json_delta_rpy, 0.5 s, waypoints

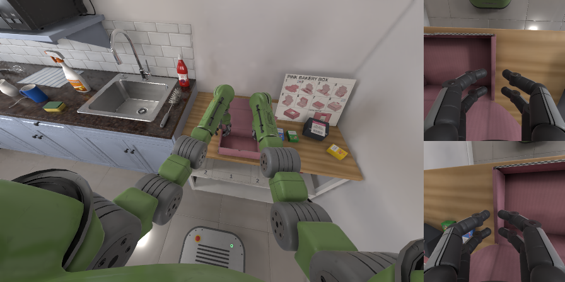R 660 -185 897, 0 -29 -96, -1 96 -29, 13, tips 19 -15 147, 18 14 147, -18 15 147, -18 -14 147. L 648 55 912, 0 0 -100, 0 100 0, 26, tips 18 21 147, 18 -21 147, -18 -21 147, -18 21 147. Base. Camera 109 12 1535, 59 10 -80, 17 -99 0

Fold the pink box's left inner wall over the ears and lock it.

{"right": {"position": {"x": -0.5, "y": -1.9, "z": 4.3}, "rotation": {"roll": 0.0, "pitch": 0.1, "yaw": 0.0}, "grip": 0.05, "thumb": {"thumb_x": 0.0, "thumb_y": 5.5, "thumb_z": -0.1}, "index": {"index_x": 0.0, "index_y": -5.0, "index_z": 0.0}, "middle": {"middle_x": 0.0, "middle_y": -6.7, "middle_z": 0.0}, "ring": {"ring_x": 0.0, "ring_y": 5.1, "ring_z": 0.0}}, "left": {"position": {"x": 0.1, "y": 0.0, "z": -0.1}, "thumb": {"thumb_x": 0.0, "thumb_y": 0.4, "thumb_z": 0.1}, "index": {"index_x": 0.0, "index_y": -0.5, "index_z": 0.1}, "middle": {"middle_x": 0.0, "middle_y": -0.3, "middle_z": 0.1}, "ring": {"ring_x": 0.0, "ring_y": -0.1, "ring_z": 0.1}}, "base": {"forward": 0.1, "left": 0.0, "turn_left": 0.0}}
